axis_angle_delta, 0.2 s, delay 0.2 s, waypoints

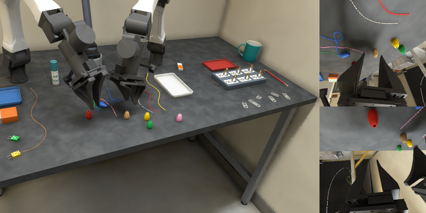R 431 -113 91, 64 32 -70, -44 90 0, 21. L 394 29 57, 25 -29 -92, 94 31 15, 41. Camera 1101 -306 582, -69 44 -57, 46 88 12

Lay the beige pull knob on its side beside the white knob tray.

left position: 0.9 -0.2 -0.3; rotation: -0.78 0.00 0.63 15.7
